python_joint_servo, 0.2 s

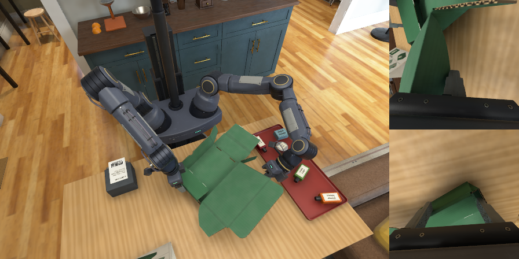R joints -9 30 2 102 -13 51 -65, 455 -125 80, -1 18 -98, -99 10 3, 90. L joints 36 64 63 64 -32 74 11, 600 164 94, 0 -68 -74, 3 74 -68, 0. Torso joints 426. Base. Camera 849 -153 901, -60 17 -78, 35 93 -6
right.servo_j([-0.149, 0.521, 0.030, 1.783, -0.233, 0.888, -1.142])
right.gripper.move(0.090)
left.servo_j([0.634, 1.110, 1.099, 1.113, -0.555, 1.292, 0.194])
left.gripper.move(0.000)
torso.move(0.426)
base.move(0.000, 0.000, 0.000)

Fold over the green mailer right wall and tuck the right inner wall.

right.servo_j([-0.151, 0.520, 0.028, 1.789, -0.239, 0.876, -1.141])
left.servo_j([0.641, 1.119, 1.091, 1.087, -0.552, 1.317, 0.174])
